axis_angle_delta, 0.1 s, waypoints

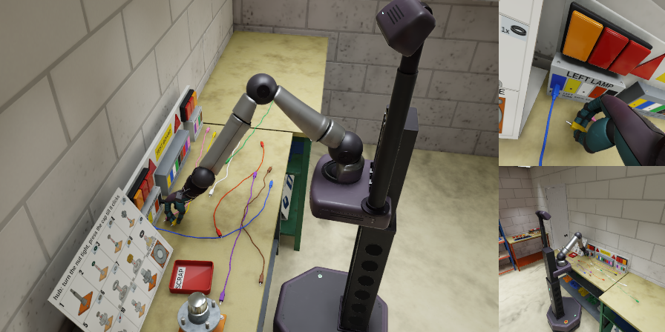R 621 205 902, -1 20 -98, 96 -28 -6, 7, tips 15 36 123, 24 58 125, 7 58 124, -10 42 56, -22 42 51. Base. Camera 84 1267 2070, 19 -76 -62, -97 -24 0

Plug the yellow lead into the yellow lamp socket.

position: -0.5 1.9 2.0; rotation: 0.27 0.07 -0.96 35.1; gripper: 0.0; thumb: 0.2 2.2 -0.9; index: -0.3 -1.1 -0.4; middle: -0.2 -1.1 -0.5; ring: -0.1 0.1 -0.1; little: 0.0 0.0 0.0
base: 0.0 0.0 0.0
